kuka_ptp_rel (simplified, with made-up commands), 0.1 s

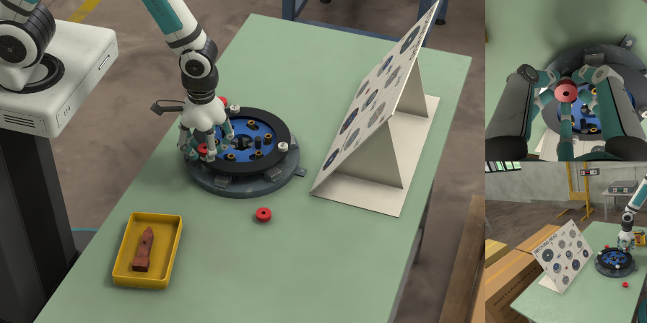R joints -8 20 133 0 27 -47, 435 56 890, 0 0 -100, 57 82 0, 40, tips 0 -28 147, 26 -9 146, 17 23 147, -17 23 147, -26 -9 146. Torso joints 698. Base. Camera 963 -1196 2108, -24 69 -68, 95 31 -2

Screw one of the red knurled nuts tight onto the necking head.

PTP_REL {A1 0.01, A2 0.00, A3 -0.01, A4 0.03, A5 0.03, A6 -11.45}
GRIP(39.6)
